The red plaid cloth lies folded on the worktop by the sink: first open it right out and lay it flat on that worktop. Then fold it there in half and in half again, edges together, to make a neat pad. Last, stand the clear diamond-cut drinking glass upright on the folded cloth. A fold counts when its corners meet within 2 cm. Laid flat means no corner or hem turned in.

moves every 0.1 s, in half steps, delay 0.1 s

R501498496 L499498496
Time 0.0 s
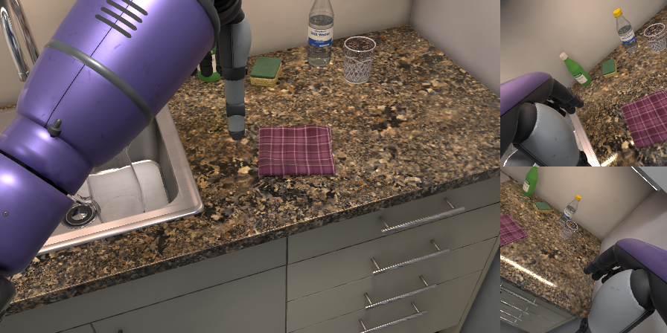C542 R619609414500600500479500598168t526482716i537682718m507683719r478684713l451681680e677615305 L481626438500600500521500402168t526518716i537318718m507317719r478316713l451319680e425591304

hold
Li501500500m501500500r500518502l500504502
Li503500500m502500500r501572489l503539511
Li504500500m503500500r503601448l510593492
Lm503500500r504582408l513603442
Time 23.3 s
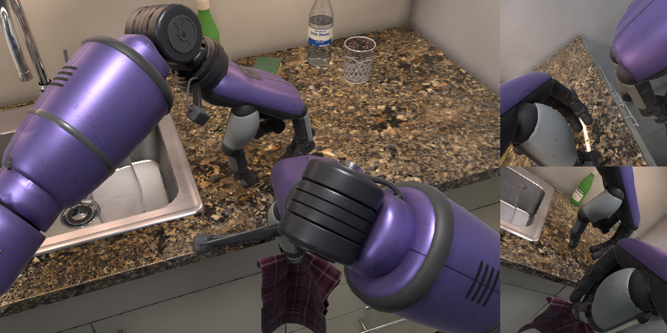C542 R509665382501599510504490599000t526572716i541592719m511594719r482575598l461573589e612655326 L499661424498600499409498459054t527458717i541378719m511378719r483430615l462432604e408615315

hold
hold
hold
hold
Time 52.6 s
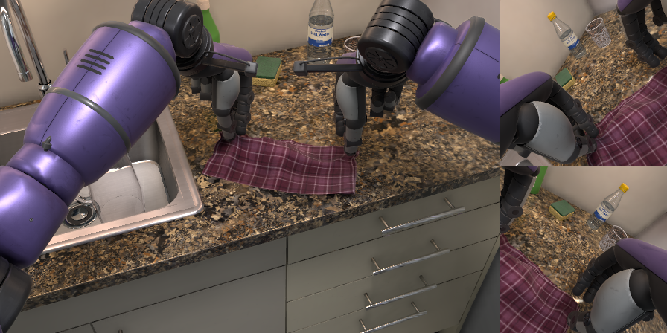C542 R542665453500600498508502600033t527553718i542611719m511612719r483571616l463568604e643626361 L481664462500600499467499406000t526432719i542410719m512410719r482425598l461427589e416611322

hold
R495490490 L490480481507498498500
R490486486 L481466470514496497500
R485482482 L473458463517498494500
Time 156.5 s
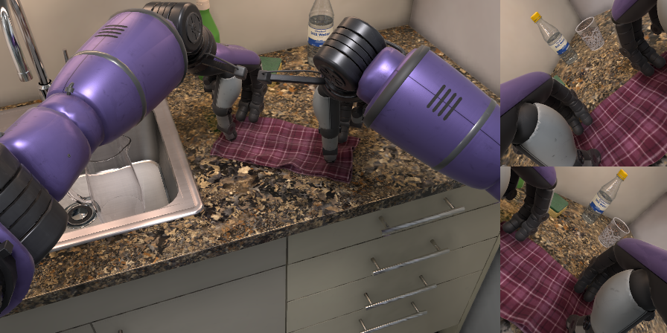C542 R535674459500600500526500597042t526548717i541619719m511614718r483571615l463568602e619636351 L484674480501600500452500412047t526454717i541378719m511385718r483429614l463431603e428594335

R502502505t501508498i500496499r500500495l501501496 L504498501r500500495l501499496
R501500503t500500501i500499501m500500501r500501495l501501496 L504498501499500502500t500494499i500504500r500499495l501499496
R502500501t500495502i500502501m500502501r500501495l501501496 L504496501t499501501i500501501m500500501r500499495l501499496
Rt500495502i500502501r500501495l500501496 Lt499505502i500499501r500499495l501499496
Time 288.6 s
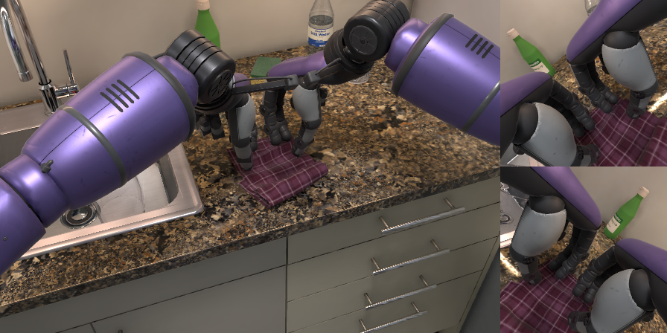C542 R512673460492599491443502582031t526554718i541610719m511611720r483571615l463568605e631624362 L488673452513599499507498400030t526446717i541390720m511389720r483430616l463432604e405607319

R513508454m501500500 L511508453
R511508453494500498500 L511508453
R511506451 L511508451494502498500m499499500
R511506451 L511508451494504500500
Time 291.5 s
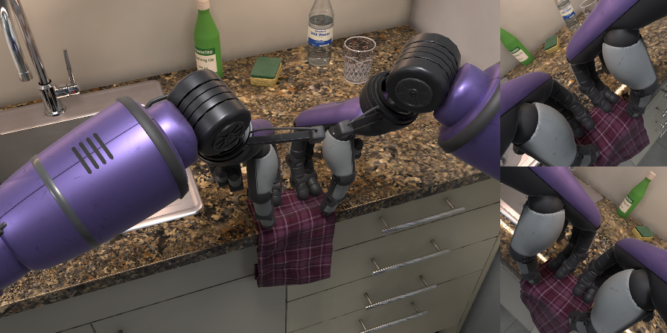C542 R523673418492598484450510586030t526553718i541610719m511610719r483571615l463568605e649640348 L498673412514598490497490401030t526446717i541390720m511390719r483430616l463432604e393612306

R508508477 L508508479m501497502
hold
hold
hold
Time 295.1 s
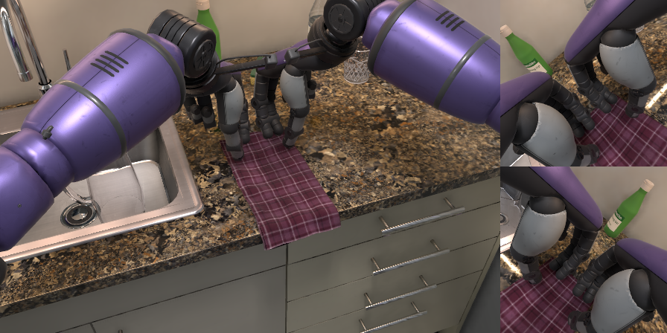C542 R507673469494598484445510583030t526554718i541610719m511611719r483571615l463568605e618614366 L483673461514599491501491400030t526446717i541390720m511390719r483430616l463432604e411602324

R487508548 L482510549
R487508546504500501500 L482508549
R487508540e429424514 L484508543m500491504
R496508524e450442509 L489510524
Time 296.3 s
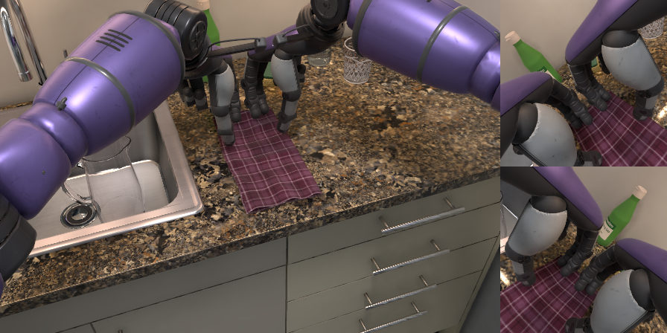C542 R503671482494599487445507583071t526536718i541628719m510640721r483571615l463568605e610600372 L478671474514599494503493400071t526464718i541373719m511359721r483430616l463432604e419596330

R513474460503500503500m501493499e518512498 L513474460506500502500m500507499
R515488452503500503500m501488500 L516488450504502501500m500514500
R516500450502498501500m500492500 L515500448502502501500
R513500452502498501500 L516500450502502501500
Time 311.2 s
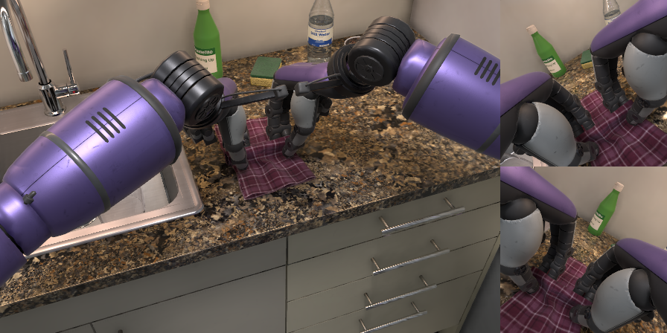C542 R510674460480598497461494592006t527565718i542597720m511598719r483571615l462568604e638627360 L484674452519598508516505401015t527441718i541399719m511399719r483429615l463431604e401611312

Rt500506499i500493499m500495500 Lt499495500i500505500m500504501
Rt500506499m500500501 L499512496500500500500t499495500i500505500m500504500
Rt500502499i499496500 Lt500495500i500505500m500499500
Rt501509497i498496498m500497498r500500499l501500499 Lt500495500i500506500
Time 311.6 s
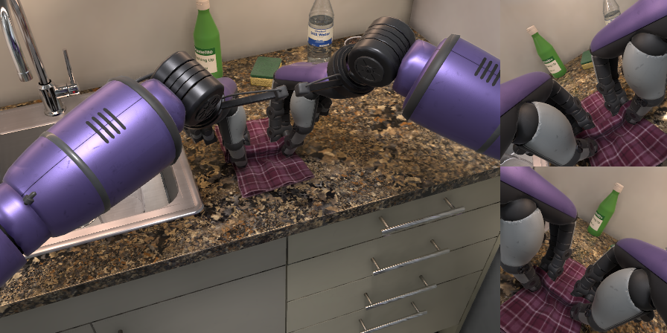C542 R509674460479598498461494592000t526567719i543592720m511595719r483571615l462568604e638627360 L484674453519598509515506401004t527435718i541405720m511404719r483429615l463431604e401612312

Rt501516495i497493497m499493497r500500495l501501496 Lt500497500i500506500
Rt502522493i497491496m499490496l501501495 Lt500493498i499504498m500503500r500500499
Rr500500495l501501496 Lt501485495i498508496m499508498r499500495l501499496
Rr500500495l501501496 Lt502479493i497510496m499511497
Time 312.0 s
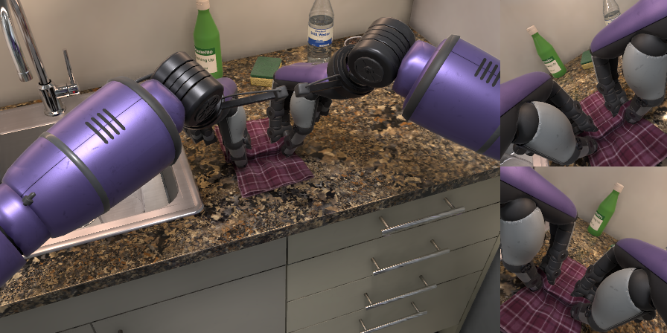C542 R509674460479598498461494592000t526568718i541592720m511595719r483571611l463569600e638627360 L484674452519598509515506401001t527433719i542409721m511403719r483429615l463431604e400612312

Rr499501495l501501496 Li497511496r500500495l501499496
Rr499501495l501501496 Lr500499495l501499496
R503504497r500501495l500501496 L499504496r500499495l501499496
R503492497r500501495l500501496 L499492496r500499495l501499496
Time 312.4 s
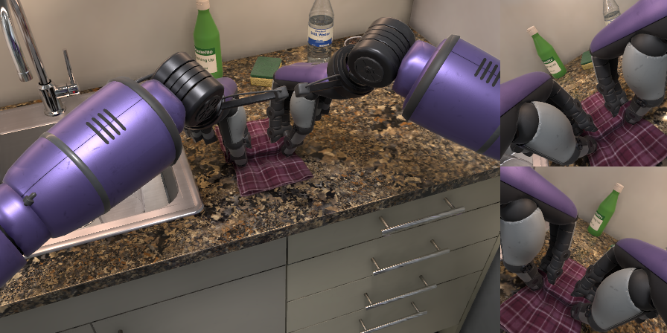C542 R509674460479598498461494592000t526568718i541592720m511595719r483571605l463570595e638627360 L484674453519598509515506401000t526432718i542408720m511405719r483429608l463430598e401612312

R503480497r500501496l500501496 L498480495r500499495l500499496
R503468497r499502497l500501497 L498470495m499508496r500499495l500499496
R502460494r499502498l500502498 L500460494i497511496r499499495l500499496e508480518
R503452492r499502498 L502452494t502480493r499498497l500499497e508476520
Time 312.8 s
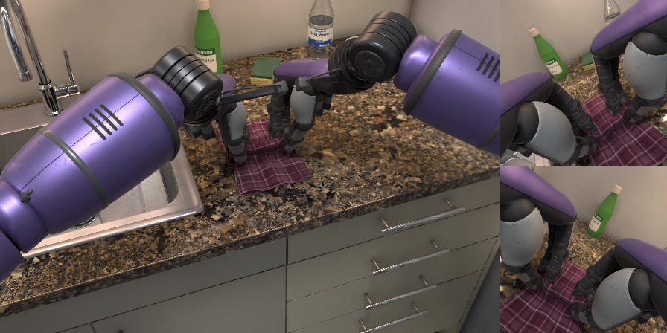C542 R510670459479598497461494592000t526568718i541592720m511594719r483572600l462572590e638626360 L484670452519598509516506401000t526432718i542408720m511406719r483428602l462428593e400611312

R505446493r499502498e491470520 L501446492500500500500r499498498l500499498e508476520
R505440491 L502442488r500497498e506478517
R505440487500498500500 L505440485e506478517
R506440483502498501500 L504440482499502502500e506478517
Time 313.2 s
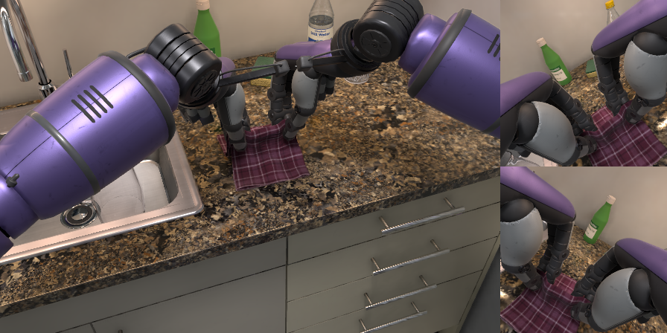C542 R510660458479598498461494592000t526568718i541592720m511594719r482575598l461574589e639623363 L485660451519598510516507402000t526432718i542408720m511406719r482426598l461427589e398606313

R508444479 L506444479501502503500e505480515
R510446472 L508448471e502482511
R511450464499500497500 L509450465
R512452462501500498500 L510454461
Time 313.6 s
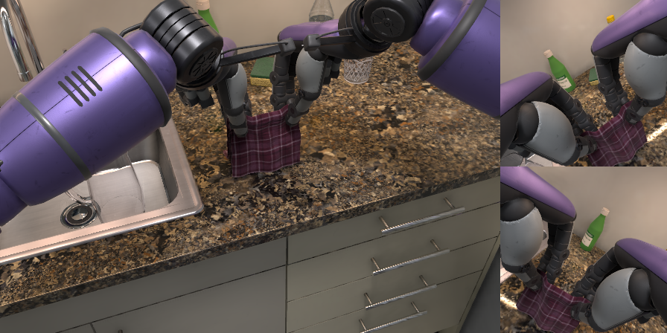C542 R511648454478598500461492592000t526568718i541592720m511594719r482575598l461574589e642620364 L486648447518598511516509402000t526432718i542408720m511406719r483425598l461427589e395602314

R513456460 L513458458499500502500
R513462458 L514462456
R513470458 L513472458
R513482460 L510482461
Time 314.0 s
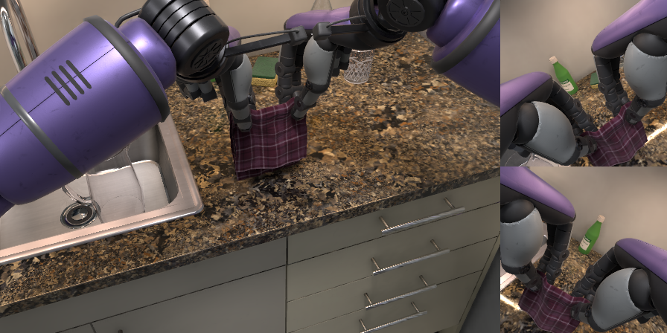C542 R514639446478597502462490592000t526568718i541592720m511594719r482575598l461574589e645620364 L488639438518597513517510402000t526432718i542408720m511406719r483425598l461427589e392601313

R512494462 L510494461
R511500464 L512498462e500500500
R510498472 L508500471
R505498485
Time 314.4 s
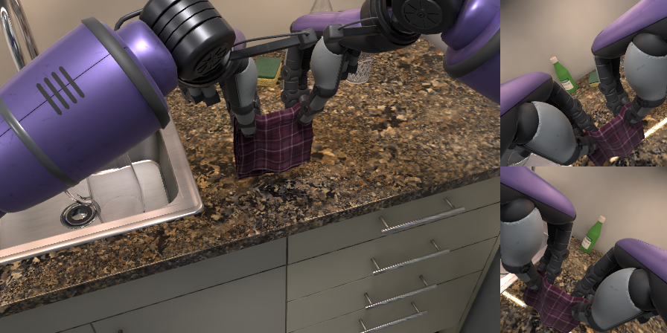C542 R516637438478598501462490592000t526568718i541592720m511594719r482575598l461574589e648622363 L490637431518598513516510402000t526432718i542408720m511406719r483425598l461427589e390601311

hold
hold
L499500497498502499500
hold
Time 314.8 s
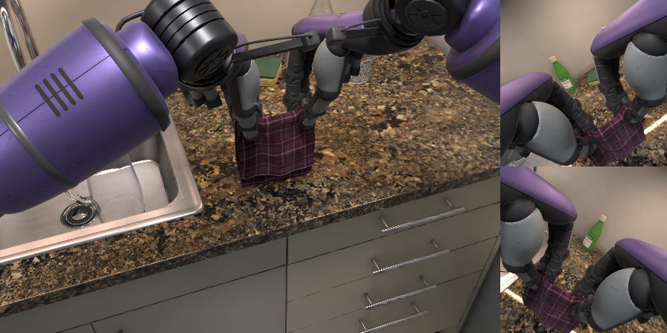C542 R516637436479598500461491592000t526568718i541592720m511594719r482575598l461574589e648622363 L491637429518598512516509402000t526432718i542408720m511406719r483425598l461427589e390600311

L499498496
hold
hold
hold
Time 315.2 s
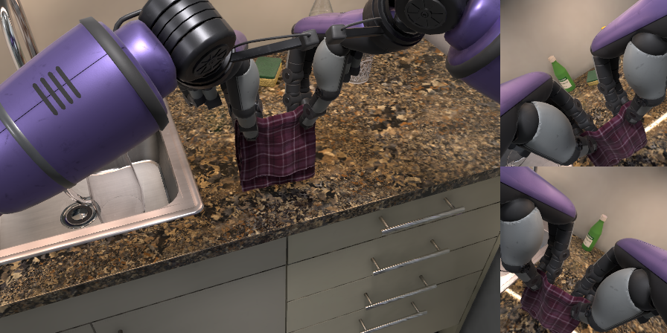C542 R516637436479598500461492592000t526568718i541592720m511594719r482575598l461574589e648622363 L491637429518598512516509402000t526432718i542408720m511406719r483425598l461427589e390600311

hold
hold
hold
R494514521 L492514521
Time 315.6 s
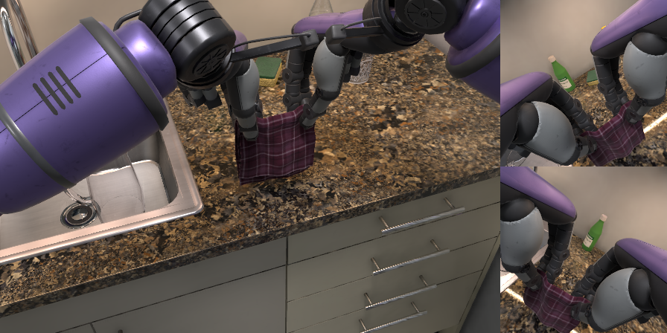C542 R516637436479598500461492592000t526568718i541592720m511594719r482575598l461574589e648622363 L491637429518598512515509402000t526432718i542408720m511406719r483425598l461427589e390600311

R487528546 L485528546
R483536564 L480538565
R483534570 L479536569
R484530562499500502500e464484512 L480532561501498498500e530502522
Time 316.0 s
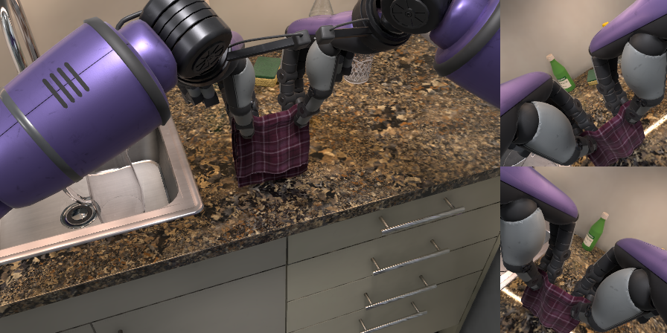C542 R514642444480598499461493592000t526568718i541592720m511594719r482575598l461574589e644621364 L489642437518598510515507401000t526432718i542408720m511406719r483425598l461427589e393601313

R485532552499502502500e464482512 L481532553499498497500
R488536551498502499500e459486508 L482538549497498497500
R488542551498502499500e453488506 L484542550497498497500
R489542547496504501500 L485542546497498497500
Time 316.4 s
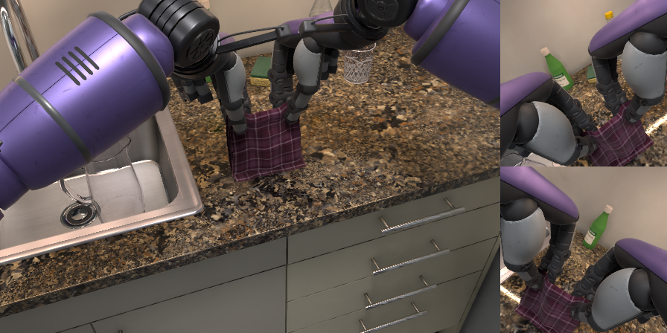C542 R510650457481598493460498591000t526568718i541592720m511594719r482575598l461574589e637617367 L485650450519598505515502401000t526432718i542408720m511406719r483425598l461427589e398600317

R489538541496504501500 L485540541494498498500
R490538539494504498500 L486540538494496498500
R490540539494502498500 L486540538494496498500
R491538537496502499500 L489540536496498499500
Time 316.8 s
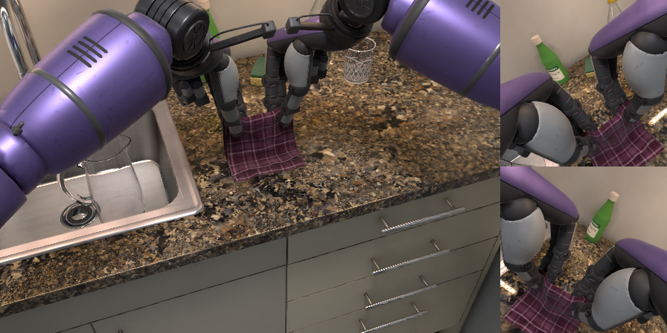C542 R508659466483597485460507591000t526568718i541592720m511594719r482575598l461574589e628612369 L482659459522598497515494401000t526432718i542408720m511406719r483425598l461427589e405599322

R492534533498504499500 L488534534496498499500
R493530530498504499500 L490530528496496499500
R497526526499502497500 L490528526498496499500
R496516516 L494520517
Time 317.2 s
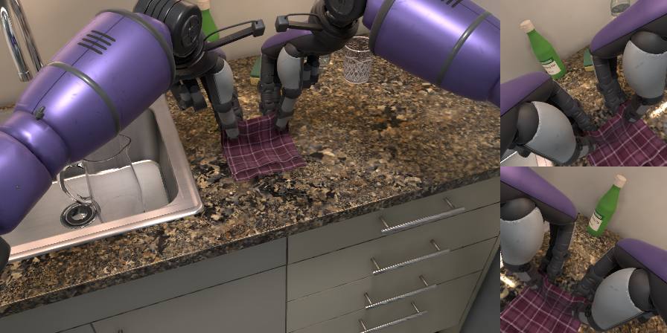C542 R506667473485596478460514590000t526568718i541592720m511594719r482575598l461574589e617606370 L480667466525596490514486402000t526432718i542408720m511406719r483425598l461427589e413598327

R501504504504504499500 L499506504
hold
hold
hold
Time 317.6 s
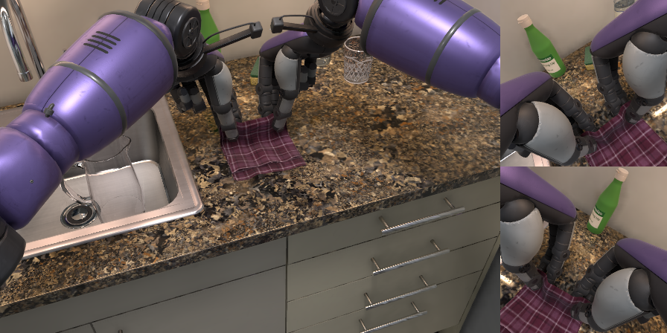C542 R505669476485596477461515591000t526568718i541592720m511594719r482575598l461574589e614604371 L480669469525596490515486402000t526432718i542408720m511406719r483425598l461427589e416599328

hold
hold
hold
hold
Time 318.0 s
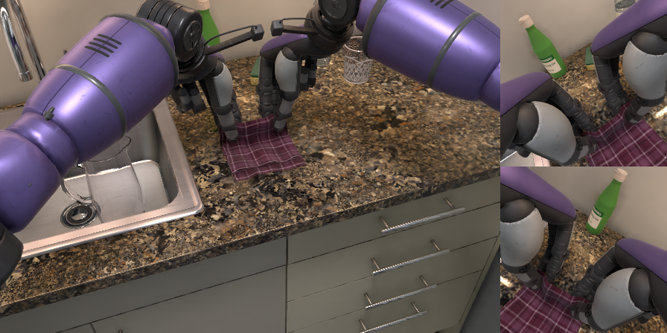C542 R505670476485596478461514591000t526568718i541592720m511594719r482575598l461574589e615605370 L480670469524597491516487402000t526432718i542408720m511406719r483425598l461427589e415599328

hold
hold
R503498491 L502498490
R506496483 L504496484
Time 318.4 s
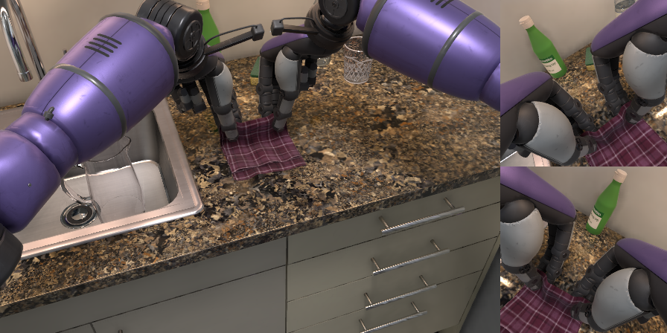C542 R505670476485596478461514591000t526568718i541592720m511594719r482575598l461574589e615605370 L480670469524597491516487402000t526432718i542408720m511406719r483425598l461427589e415599327

R508496479 L505494481
R507494481 L505496481
R508498484 L505498481
R506498483 L504500482
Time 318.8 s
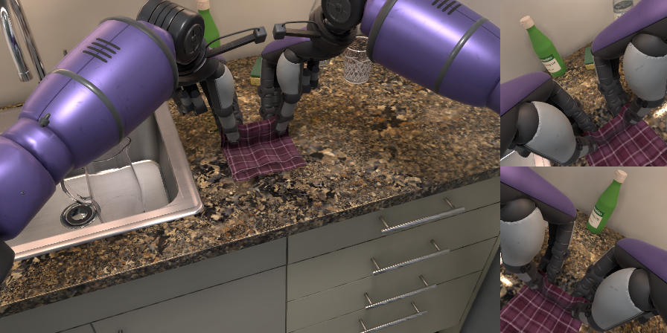C542 R506669472485597480462513591000t526568718i541592720m511594719r482575598l461574589e618608370 L481669466524597492516487402000t526432718i542408720m511406719r483425598l461427589e413601326

L502498488
R502496494
hold
hold
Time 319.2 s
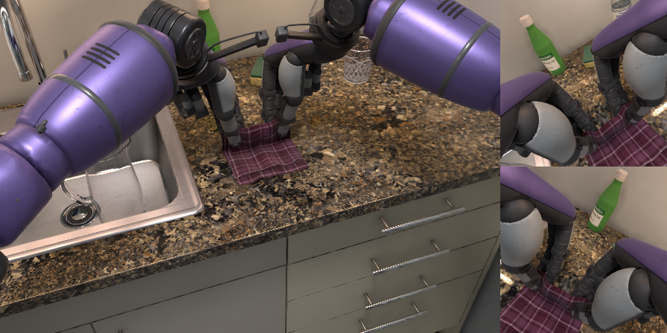C542 R506669470485597479462514591000t526568718i541592720m511594719r482575598l461574589e620610369 L481669463524597491516487402000t526432718i542408720m511406719r483425598l461427589e412601325

Rm499492496r500501500
Rt502513496i499496498m500497498r500499503l501499503
Rt501499498i500508500m500506499r500497511l502496508
Rt500489500i500515501m500512500r500497509l502494510
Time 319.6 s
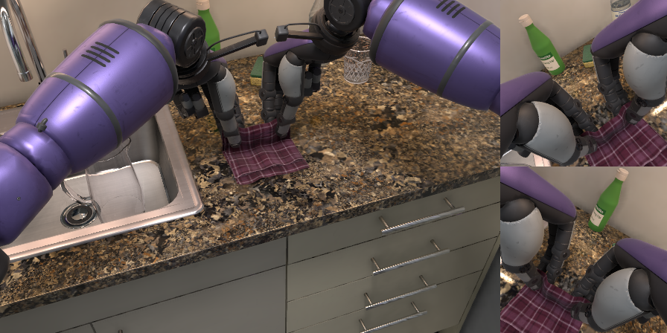C542 R506669470485597479461514591000t526568718i541592720m511595719r482574599l461573590e620610369 L481669463524597491516487402000t526432718i542408720m511406719r483425598l461427589e412601325

Rt500487500i500515500m500512500r500498512l501497510
Ri500508499m500507501r500499508l501499507
Rt500497500i500501499r500499505l501500503
Rr500500502l501500502
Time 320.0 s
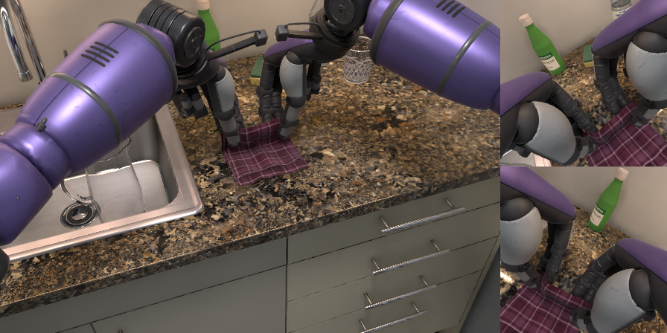C542 R507669471485596478461514591024t526557717i541608719m511608719r482571614l463568603e620609369 L481669463524597491516487402000t526432718i542409720m511406719r483425598l461427589e412601325

Rm500499500
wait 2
R499496497497500501500
R499496497496500501500
R496496499496500501500
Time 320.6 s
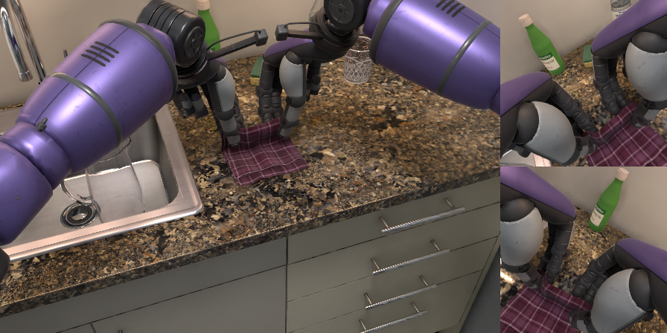C542 R506669470485596478461515591024t526557717i541607719m511607719r482571616l463568604e619609369 L481669463524597491516487402000t526432718i542409720m511406719r483425598l461427589e412601325

R494498498496500501500
R491500497492502499500
R485500495487502500500
R479498494487502502500e428438510
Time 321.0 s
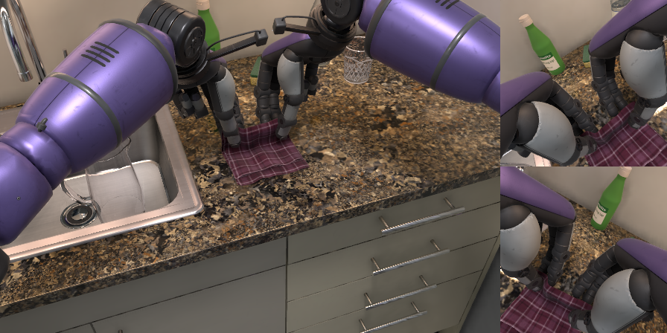C542 R505670470485595472461520590024t526557717i541607719m511607719r482571616l463568604e615606370 L481669463524597491516487402000t526432718i542409720m511406719r483425598l461427589e412601325

R477496492490502503500e435440510
R478496490493502502500e437444503
R480494491495502502500e438446501
hold
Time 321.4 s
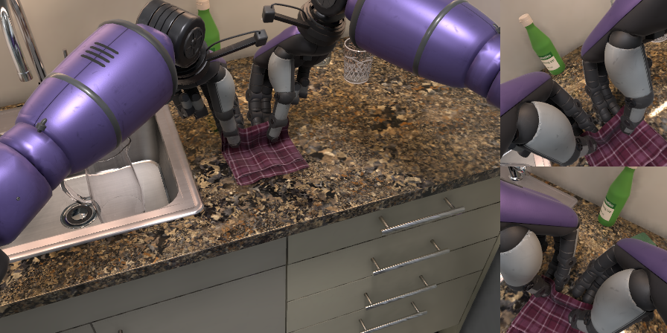C542 R500670469484591462461529587024t526557717i541607719m511607719r482571616l463568604e607597372 L481669463524597491516487402000t526432718i542409720m511406719r483425598l461427589e412601325

R498496495
hold
hold
hold
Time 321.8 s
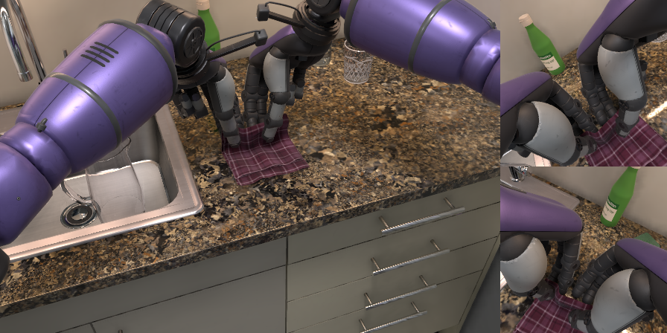C542 R498670468483591462462530587024t526557717i541607719m511607719r482571616l463568604e605596372 L481669463524597491516487402000t526432718i542409720m511406719r483425598l461427589e412601325

Rt500501500i500499500m500498500
Rt500504500i500496500m500495500
Rm500495500
Rt500504500i500496500m500495500
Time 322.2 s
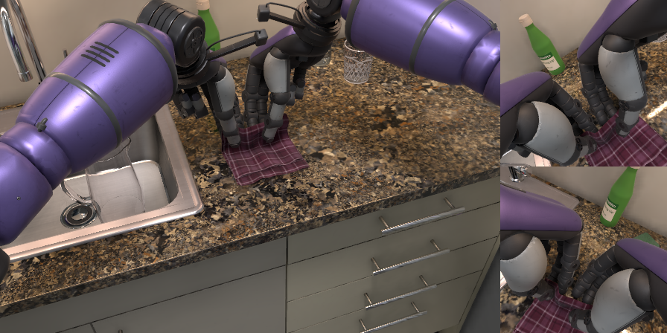C542 R498670468483591462462529588021t526558717i541606719m511605719r482571616l463568604e606596372 L481669463524597491516487402000t526432718i542409720m511406719r483425598l461427589e412601325

Rt500504500i500496500m500495500
Ri500496500m500495500
Rt500504500i500495500m500495500
Rt500504500i500495500m500495500
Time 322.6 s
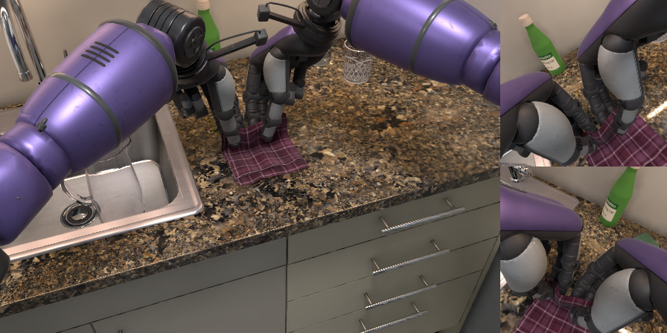C542 R498670468483591462462529588010t526563717i541600719m511598719r482571616l463568604e606596372 L481669463524597491516487402000t526432718i542409720m511406719r483425598l461427589e412601325

Rt500504500i500495500m500495500
Rt500504500i500495500m500495500
Rt500504500i500495500m500494500
Rt500505500i500494500
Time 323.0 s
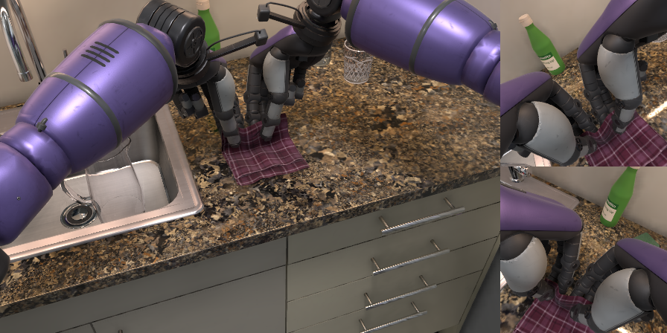C542 R498670468483591462462529588001t527566718i542595720m511592720r482571616l463568604e606596372 L481669463524597491516487402000t526432718i542409720m511406719r483425598l461427589e412601325

Rt500503499m500497498
Rt501512497i498494498m499493497r500500498l500501498
Rt501519494i497491496m499490495r500500495l501500495
Rt502524492i497489495m499488494r500500495l501501495
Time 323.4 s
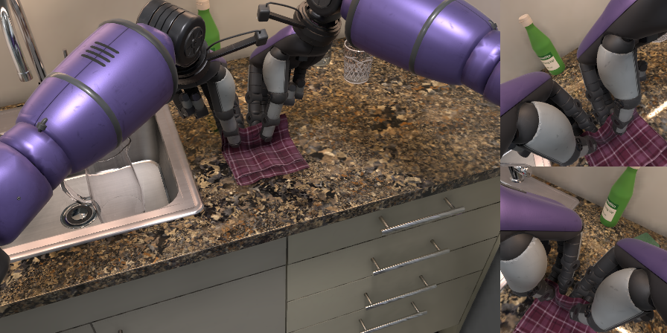C542 R498670468483591462462529588000t526565719i542592721m511591720r482571615l463568604e606596372 L481669463524597491516487402000t526432718i542409720m511406719r483425598l461427589e412601325

Rt502523493r500500495l501501496
Rr500501495l501501496
Rr500501495l501501496
Ri497489496r500501495l501501496
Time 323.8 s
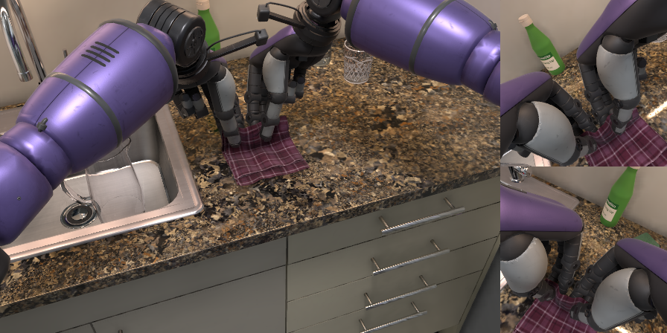C542 R498670468483591462462529588000t527567719i542592720m512591721r483571608l463570598e606596372 L481669463524597491516487402000t526432718i542409720m511406719r483425598l461427589e412601325

Rr500501495l500501496
Rr500501495l500501496
Rr499501496l500501496 Lt501488496i498504498m500501498r499501502l501501502
Rr499502497l500501497 Lt500510500i500485502m501483501r500505505
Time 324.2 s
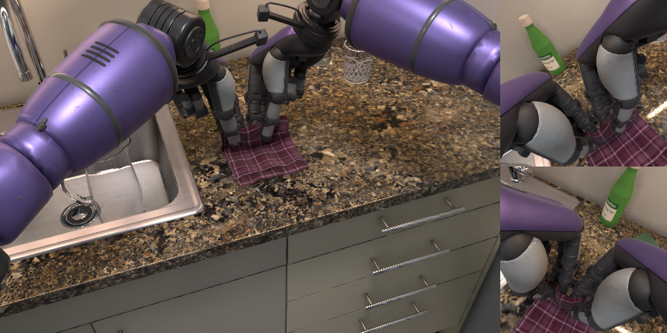C542 R498670468483591462462529588000t527567719i542592720m512591721r483572602l463571592e606596372 L481669463524597491516487402000t526432718i542409720m511406719r483425598l461427589e412601325

Rr499502498l500502498 Lt501525500i500468500m500474500r500506511l502505509
Rr500503498 Lt500537501i501466500m500468501r500502509l501503508
Li499478498r500500507
Li499489499m500489500r500500504l500500503
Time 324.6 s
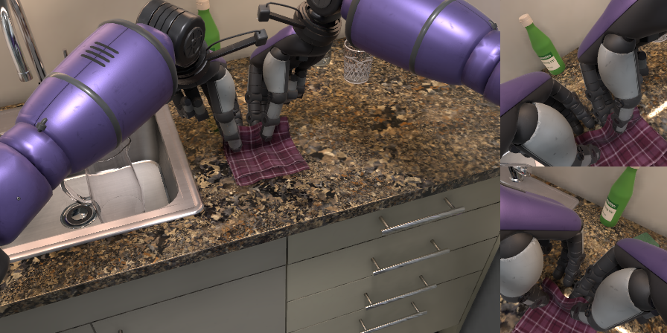C542 R498670468483591462462529588000t526568718i542591720m512591721r482574598l462573589e606596372 L481669463524597491516487402050t527455718i542379721m511379719r483431608l463431597e412601325

Rr499501499 Lr500500504l501500503
Lr500500504l501500503
Ll501500503
Lr500500502l500500503
